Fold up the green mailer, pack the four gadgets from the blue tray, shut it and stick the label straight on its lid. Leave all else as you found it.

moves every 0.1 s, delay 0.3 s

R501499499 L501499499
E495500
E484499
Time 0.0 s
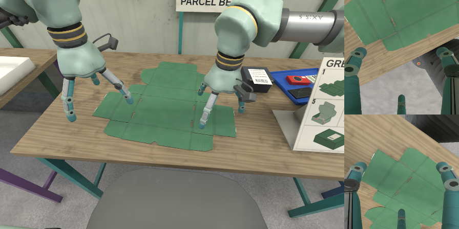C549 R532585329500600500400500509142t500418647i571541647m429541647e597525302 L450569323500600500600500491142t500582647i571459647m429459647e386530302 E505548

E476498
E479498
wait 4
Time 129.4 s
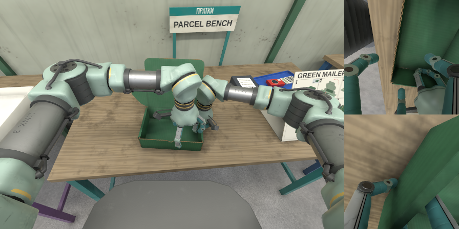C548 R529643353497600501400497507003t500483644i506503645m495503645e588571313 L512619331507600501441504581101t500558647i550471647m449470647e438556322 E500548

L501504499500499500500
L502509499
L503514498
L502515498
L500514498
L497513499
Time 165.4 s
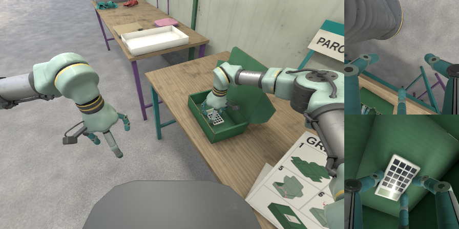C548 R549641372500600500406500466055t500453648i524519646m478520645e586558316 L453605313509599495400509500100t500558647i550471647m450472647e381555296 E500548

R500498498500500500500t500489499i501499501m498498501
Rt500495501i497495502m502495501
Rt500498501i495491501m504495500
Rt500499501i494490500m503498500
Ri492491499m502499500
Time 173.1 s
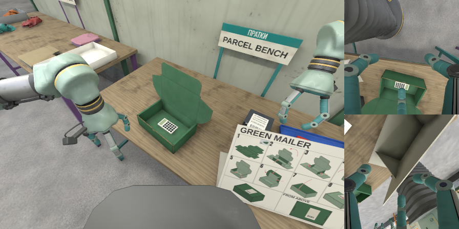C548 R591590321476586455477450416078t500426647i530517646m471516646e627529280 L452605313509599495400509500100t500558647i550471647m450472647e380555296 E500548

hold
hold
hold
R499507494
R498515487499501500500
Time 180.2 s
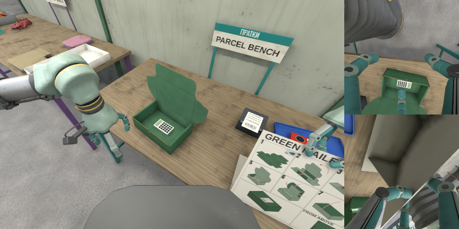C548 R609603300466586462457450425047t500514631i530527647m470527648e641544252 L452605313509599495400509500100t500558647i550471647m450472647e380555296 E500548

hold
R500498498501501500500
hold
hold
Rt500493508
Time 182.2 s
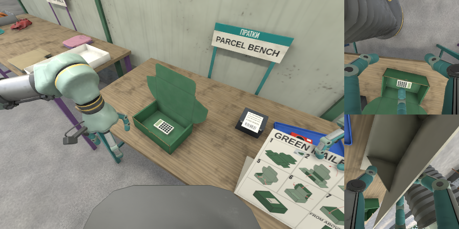C548 R614603296463586464452450428063t500436652i526510645m474510646e643547247 L452605313509599495400509500100t500558647i550471647m450472647e380555296 E500548

R502486503
R504480505
R506477507
R509472509t500505501
R512469513t500508502
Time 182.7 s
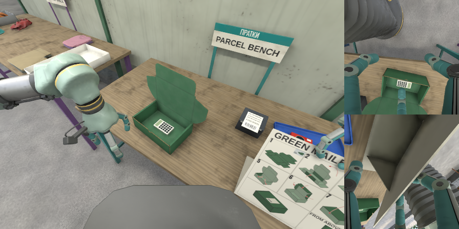C548 R614602296463586464452450428080t500412644i526510645m474510646e643546247 L452605313509599495400509500100t500558647i550471647m450472647e380555296 E500548

R522473523501499499500t500509502
R531483535502499498500t500506501
R540495546504497497500t500504501
R545507553508495495500
R545520554513492491500
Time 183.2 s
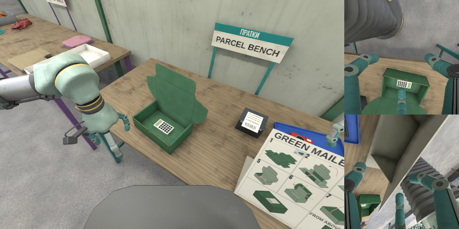C548 R618592301463586465452450428074t500419645i526509645m474510646e642542251 L452605313509599495400509500100t500558647i550471647m450472647e380555296 E500548

R541534550518489488500t500501500
R534549541521487485500
R526561532523485483500
R517570522522485483500
R509575514520487484500
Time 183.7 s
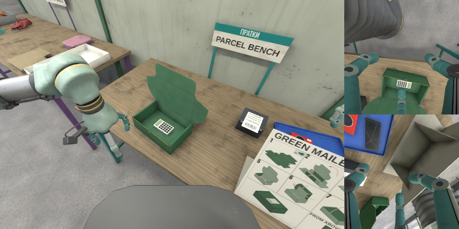C548 R635595320472592472455461420072t500423646i526509645m474510646e635537267 L452605313509599495400509500100t500558647i550471647m450472647e380555296 E500548

R501578505516490488500
R495579497512493491500
R489578487508495495500
R486573481
R488552482
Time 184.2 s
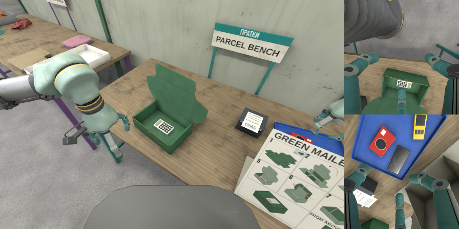C548 R643622330495600493466492406071t500424646i526509645m474510646e637548265 L452605313509599495400509500100t500558647i550471647m450472647e380555296 E500548

R492530488
hold
hold
hold
hold
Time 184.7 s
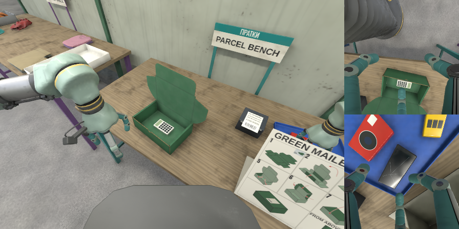C548 R639647326500600500470499405071t500424646i526509645m474510646e639557262 L452605313509599495400509500100t500558647i550471647m450472647e380555296 E500548

R499498499500500499500t500505500i500501501m501501500
Ri500504502m500504501
Ri500505501m500505501
Ri500504501
hold
Rm499501500
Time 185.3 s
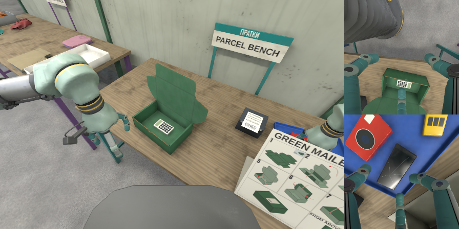C548 R639648325500600500470500405069t500428646i526511646m475511646e639557262 L452605313509599495400509500100t500558647i550471647m450472647e380555296 E500548

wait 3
R501509496500501500500
R502520494
R503528494
R502528496
R500523498
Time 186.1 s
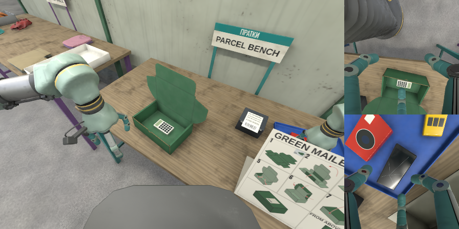C548 R639648325500600500470500405071t500429646i526515647m474515646e639557262 L452605313509599495400509500100t500558647i550471647m450472647e380555296 E500548

R499518498
R499511499
hold
hold
hold
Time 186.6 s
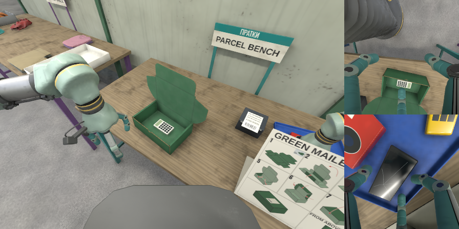C548 R640658324500600499469499405071t500429646i526515647m474515646e637561264 L452605313509599495400509500100t500558647i550471647m450472647e380555296 E500548

hold
Rt500524501i501501499
Rt500525502
Rt500525500
Rt500525497i500499500
Rt500525496i500495500m500495500
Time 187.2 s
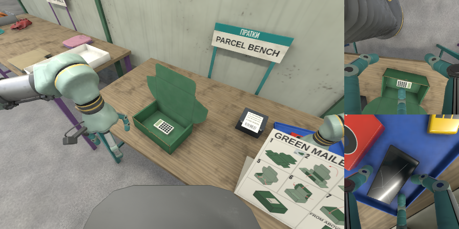C548 R640660324500600500469500405067t500435647i526515647m474515646e637562265 L452605313509599495400509500100t500558647i550471647m450472647e380555296 E500548

Rt500525496i499490501m500490500
Rt500525495i498485500m501486499
Ri496484499m504484498
Ri494483497m507483497
hold
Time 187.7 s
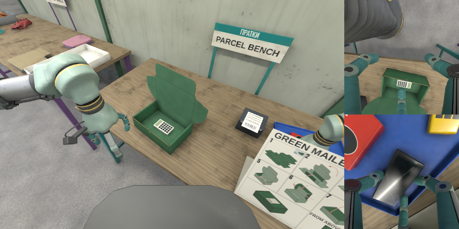C548 R640660324500600500469500405061t500452648i527522647m474521647e637562265 L452605313509599495400509500100t500558647i550471647m450472647e380555296 E500548

hold
R499495499e499495502
R499491499
R499484499
R499478499501501500500
R499469499
R497461501
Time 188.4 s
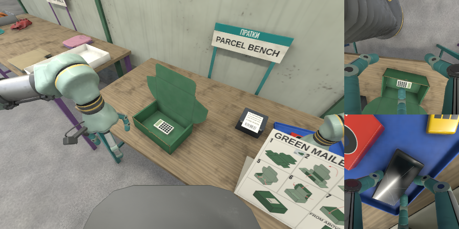C548 R640660324500600499469499405060t500452648i526521648m474521648e637561265 L452605313509599495400509500100t500558647i550471647m450472647e380555296 E500548

R490452509500501500500
R480447519500503500500
R467448533500505500500
R456453543500507500500
R445463549500508500500
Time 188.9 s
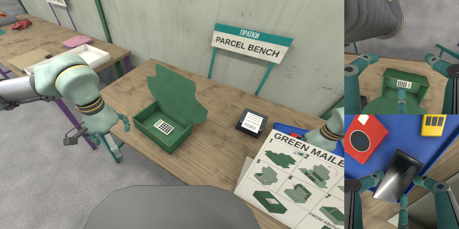C548 R640649324500600500468500405057t500453648i525520648m476520648e639557262 L452606313509599495400509500100t500558647i550471647m450472647e380556296 E500548

R437471550500509500500
R431480547500510500500e469492554 Le501501501
R426484543501510500500e466493553
R422489533501510500500
R419492521501510499500
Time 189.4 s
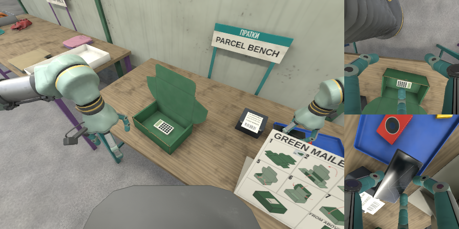C548 R624633340500600500460500408057t500453648i525520648m476520648e634552273 L452606313509599495400509500100t500558647i550471647m450472647e380556296 E500548

R417494506501509499500
R418494493502508500500
R421496480502506500500
R424497471501505501500
R425498465501504500500
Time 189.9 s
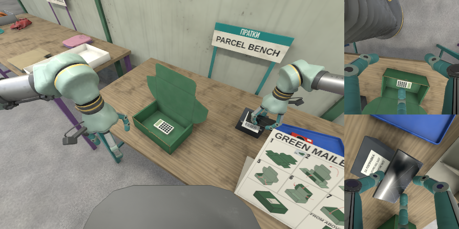C548 R595629352501600500449501414057t500453648i525520648m476520648e623549290 L452605313509599495400509500100t500558647i550471647m450472647e380555296 E500548

R426499462501504500500
R427500462501504500500e472502525
R430500466
R434500472500503501500
R437500478
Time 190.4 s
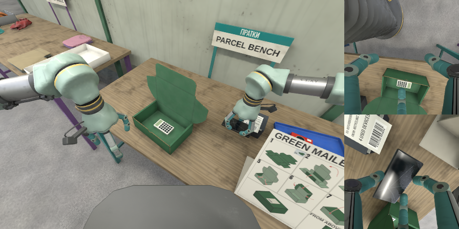C548 R569628345501600502443502418057t500453648i525520648m476520648e616550297 L452605313509599495400509500100t500558647i550471647m450472647e380555296 E500548

R438501486500503501500
R438502494
R438502503500503500500
R439502511
R440503519500503500500
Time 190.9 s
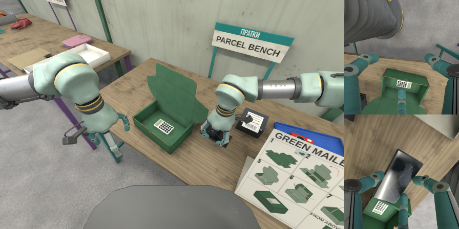C548 R541628333501600503440503420057t500453647i525520648m476520648e604551307 L452605313509599495400509500100t500558647i550471647m450472647e380555296 E500548

R441504525
R440505532500503501500
R439506538
R441508542499503501500
R444510544
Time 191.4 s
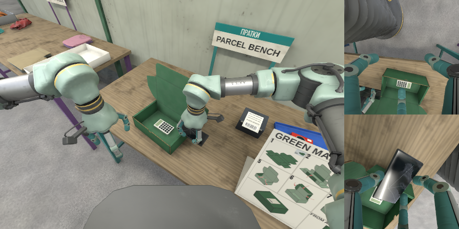C548 R517630338501600502437503422057t500453647i525520648m476520648e583555317 L453605313509599495400509500100t500558647i550471647m450472647e381555296 E500548

R450515544
R454521543500501501500
R465533536500501501500
R476545527500500501500
R488546516
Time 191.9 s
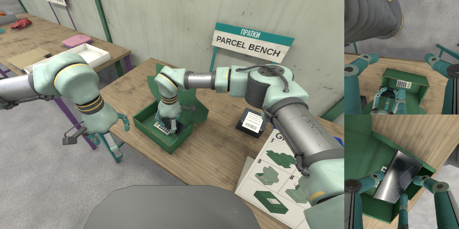C548 R495634353501600501435501424057t500453647i525520648m476520648e556559322 L453605313509599495400509500100t500558647i550471647m450472647e381555296 E500548

R495539507
R500528502
R502521500
R502515499
R502512498
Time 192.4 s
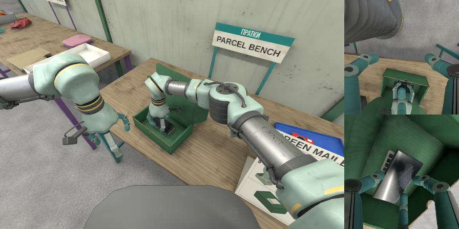C548 R485649364500600499434500425057t500453647i525520648m476520648e536570318 L453605313509599495400509500100t500558647i550471647m450472647e381555296 E500548

hold
R501503498
hold
hold
hold
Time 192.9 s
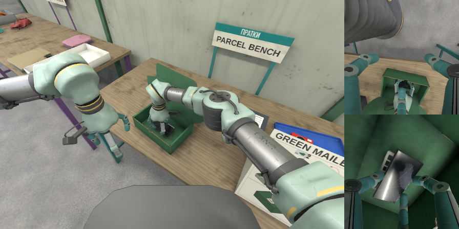C548 R485656365500600500434500424057t500453647i525520648m476520648e533575317 L453605313509599495400509500100t500558647i550471647m450472647e381555296 E500548

hold
Rt500485500i509495498m490495498
Rt500479498i512493498m488493498
Rt500479497i512493497m488493497
Rt500482497i508497498m492497498
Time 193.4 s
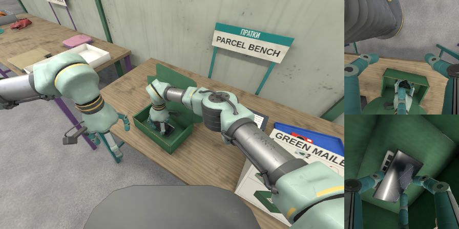C548 R485656365500600500434500425057t500453647i525520648m476520648e532575317 L453605313509599495400509500100t500558647i550471647m450472647e381555296 E500548

Rt500498500i498502500m501502500
Rt500505502i494504502m505504502
Rt500509502i494504502m506504502
Rt500506501i496502501
Rt500504500
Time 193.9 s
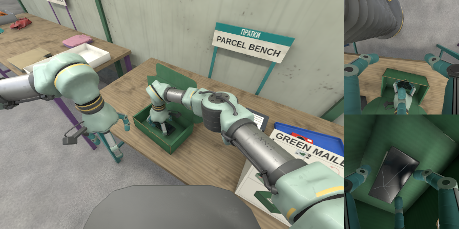C548 R485657365500600500434500424081t500429646i535514645m465514645e532575316 L453605313509599495400509500100t500558647i550471647m450472647e381555296 E500548

Rm501500500
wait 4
R503498497
R504498497
hold
hold
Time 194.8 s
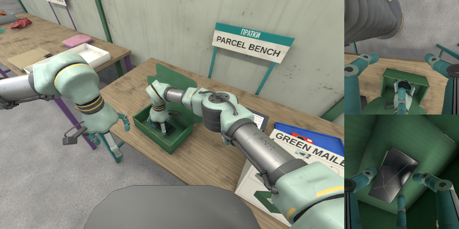C548 R485657365500600500434500424071t500438647i530517647m470517647e532575316 L453605313509599495400509500100t500558647i550471647m450472647e381555296 E500548

hold
hold
R501494498
R501488498
R501481498
R502475498
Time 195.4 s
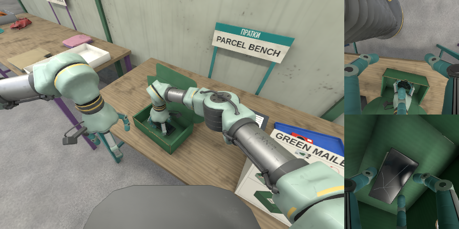C548 R485656364500600500434500424071t500438647i530517647m470517647e533575317 L453605313509599495400509500100t500558647i550471647m450472647e381555296 E500548

R502468498
R503463496499501500500
R512462485498503500500
R524465471497505499500
R537469457497506499500
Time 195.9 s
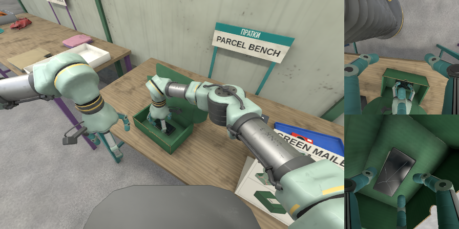C548 R486650364500600500434500424071t500438647i530517647m470517647e536571318 L453605313509599495400509500100t500558647i550471647m450472647e381555296 E500548

R546474450497505499500
R552479447497504499500
R555485449498502498500
R558490451499500498500
R561494455500498497500
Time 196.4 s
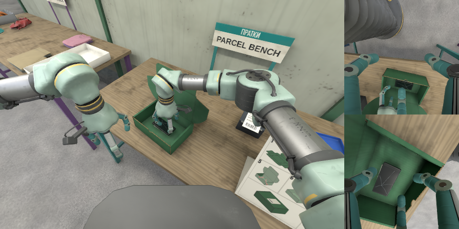C548 R496637352501600497430499429071t500438647i530517647m470517647e553562321 L453605313509599495400509500100t500558647i550471647m450472647e381555296 E500548

R564496461501497497500
R566498468501496498500
R570498478501496498500
R574499488501495498500
R579498501501494498500
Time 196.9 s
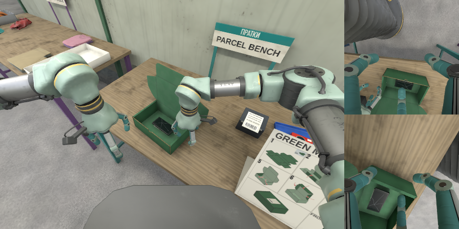C548 R518634336504600498431501428071t500438647i530517647m470517647e579557318 L453605313510599495400510500100t500558647i550471647m450472647e381555296 E500548

R582497512501493499500
R584495523500492500500
R583494529500492500500
R580494531499491500500
R576493530500491500500
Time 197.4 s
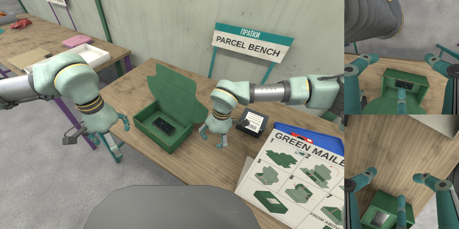C548 R543634333506600500435503424071t500438647i530517647m470517647e602554308 L452605313509599495400509500100t500558647i550471647m450472647e380555296 E500548

R572494526499491500500
R569494521500491501500
R568495515499490501500
R570495510500488501500
R576495503500486501500
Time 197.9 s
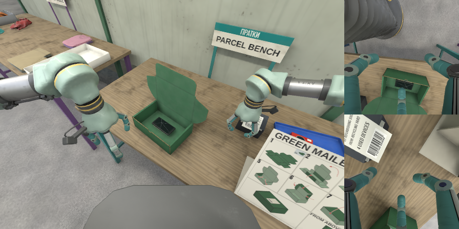C548 R576632345505600499445502416071t500438647i530517647m470517647e617551296 L452605313509599495400509500100t500558647i550471647m450472647e380555296 E500548

R582496496500485501500e521495474
R586497488500484501500e523497470
R587498481500483501500
R585500473499482501500
R584501468500481501500
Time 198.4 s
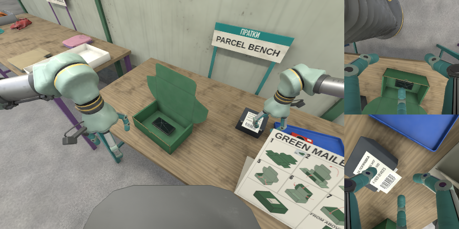C548 R601631349503600499458500409071t500438647i530517647m470517647e625550287 L452605313509599495400509500100t500558647i550471647m450472647e380555296 E500548

R582503463500481501500
R581505460500481500500
R578509457500482500500
R577512456500482500500
R574518454500482501500
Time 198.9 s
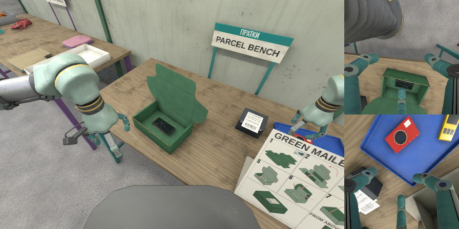C548 R637632338501600499482499402071t500438647i530517647m470517647e634550273 L452605313509599495400509500100t500558647i550471647m450472647e380555296 E500548

R572523453500482501500
R566532454501484501500
R559537458501485500500
R541530469
R523517482
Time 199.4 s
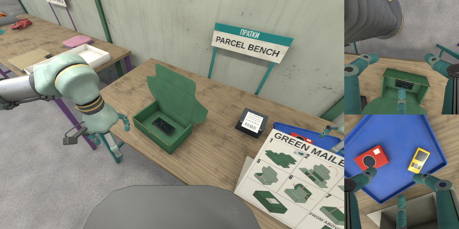C548 R665639322500600499505499400071t500438647i530517647m470517647e639554262 L452605313509599495400509500100t500558647i550471647m450472647e380555296 E500548

R508505492
hold
hold
hold
hold
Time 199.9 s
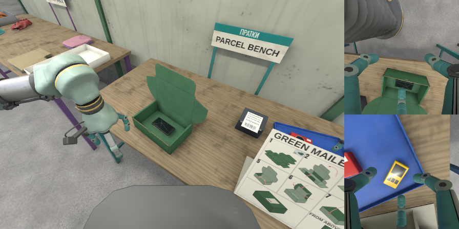C548 R679648313500600500516500401071t500438647i530517647m470517647e638560262 L452605313509599495400509500100t500558647i550471647m450472647e380555296 E500548

hold
R498498500
R496498500
hold
hold
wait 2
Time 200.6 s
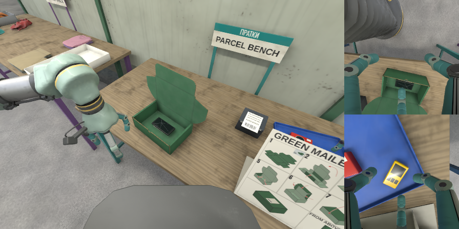C548 R679648313500600500516500401071t500438647i530517647m470517647e638560261 L452605313509599495400509500100t500558647i550471647m450472647e380555296 E500548

Rt500506500i492496500m509496500
hold
Ri493496500
hold
Rm501499500
hold
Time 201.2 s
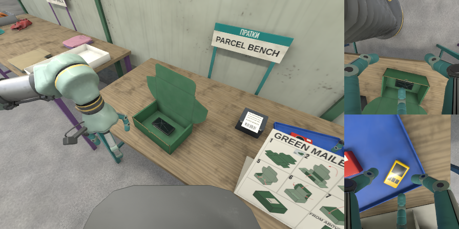C548 R678648313500600500516500401063t500441647i526515647m474515647e639560261 L452605313509599495400509500100t500558647i550471647m450472647e380555296 E500548

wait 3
R500510496
R501520493
R501528493
R501527495
R500523497
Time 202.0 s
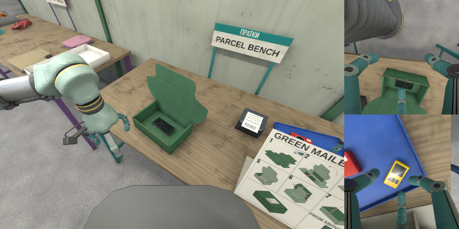C548 R678649312500600500516500401054t500444647i521512647m479512647e639560261 L452605313509599495400509500100t500558647i550471647m450472647e380555296 E500548

R499518498
R498511498
hold
hold
hold
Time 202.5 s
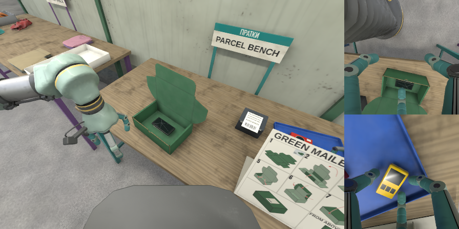C548 R679659311500600500516500401054t500444647i521512647m479512647e636567265 L452605313509599495400509500100t500558647i550471647m450472647e380555296 E500548

hold
Rt500520500
Rt500517502
Rt500516501i500500499
Rt500515500i500500499
R499499498t500517499
